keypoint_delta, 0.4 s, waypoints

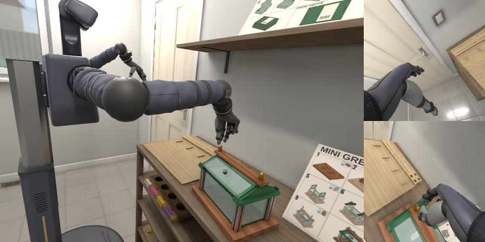R 175 248 678, 1 100 -1, 59 0 81, 24, tips 15 27 124, 23 66 126, 6 66 125, -10 40 65, -21 39 59. L -297 96 1269, 0 100 0, -79 0 -61, 96, tips 15 12 123, 21 -106 124, 4 -106 125, -13 -107 122, -28 -104 102. Base. Camera 484, 2 26 96, 100 -8 0

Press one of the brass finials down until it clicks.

R500498500503501504498501497t505502501i501504500m500501501r500500501l500500500 L500500500 B500500500
